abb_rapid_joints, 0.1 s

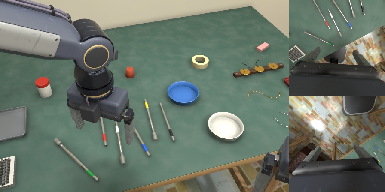R joints 22 11 7 100 -23 66 -6, 401 -369 224, 0 0 -100, 0 100 0, 110. L joints -32 41 -4 92 -18 58 41, 456 9 164, 0 0 -100, 3 -100 0, 110. Torso joints 522. Camera 131 -233 655, 65 29 -70, 38 -92 -2
T_ROB_R: MoveAbsJ [22.3,10.5,7.3,100.3,-22.7,65.6,-6.3], vmax, fine, tool0;
T_ROB_R: g_MoveTo 110.0;
T_ROB_L: MoveAbsJ [-31.8,41.3,-3.9,91.6,-17.7,58.4,41.2], vmax, fine, tool0;
T_ROB_L: g_MoveTo 110.0;
Set_torso [522.1];

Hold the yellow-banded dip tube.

T_ROB_R: MoveAbsJ [22.2,10.5,7.3,100.3,-22.7,65.6,-6.3], vmax, fine, tool0;
T_ROB_L: MoveAbsJ [-30.2,48.3,-5.5,83.2,-16.2,59.0,44.2], vmax, fine, tool0;
T_ROB_L: g_MoveTo 70.0;
